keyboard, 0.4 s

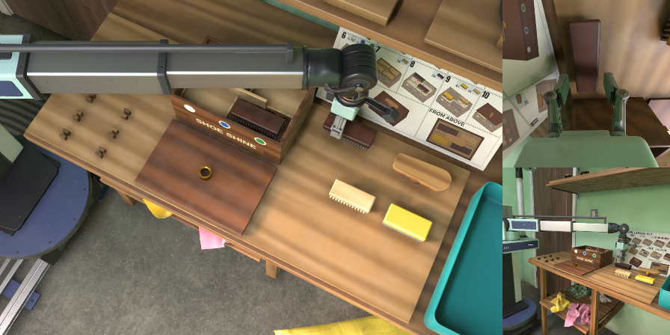R 180 1174 560, 0 100 0, -46 0 -89, 56. Base. Camera 1236, -2 93 36, 100 2 0

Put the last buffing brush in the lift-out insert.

> f14
